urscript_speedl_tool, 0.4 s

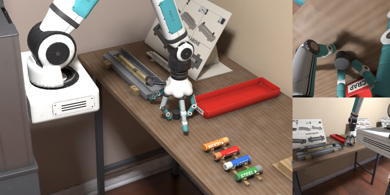R 128 932 1450, 0 100 0, 87 0 49, 45, tips 0 -31 147, 113 -37 129, 18 25 146, -18 25 146, -109 -35 132. Camera 1812, 1 51 86, 100 -2 0

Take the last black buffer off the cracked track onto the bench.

speedl(in_tool([0.024, 0.001, -0.127, 0.00, 0.00, 0.00]), a=5)
rq_move(182)
set_thumb([0.000, 0.000, 0.000])
set_index([0.000, 0.000, 0.000])
set_middle([0.000, 0.000, 0.000])
set_ring([0.000, 0.000, 0.000])
set_little([0.000, 0.000, 0.000])
